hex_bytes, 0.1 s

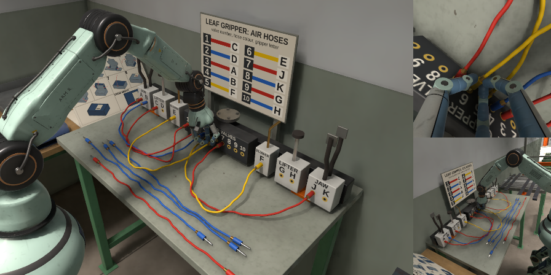R 4 695 1043, 25 97 2, -79 19 58, 6, tips 0 -16 146, 5 6 144, -6 6 143. Base. Camera 752, 0 54 84, 100 0 0

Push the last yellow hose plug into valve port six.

80C81680680E7B280DFFF8007B281A84E8348277B3833827800800800
